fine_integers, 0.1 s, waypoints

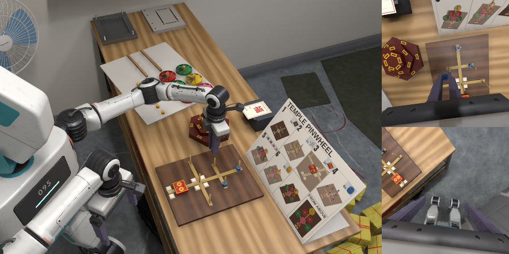R 372 32 236, 0 0 -100, 0 -100 0, 128. L 468 487 116, -1 0 -100, 74 -67 -1, 16. Base. Camera 782 -336 1160, -31 62 -73, 90 44 0
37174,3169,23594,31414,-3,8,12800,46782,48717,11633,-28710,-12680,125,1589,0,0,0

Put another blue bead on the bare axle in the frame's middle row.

37115,3234,23593,31419,-1,6,12800,47920,47908,10099,-28763,-12754,10,0,-1,-2,-4
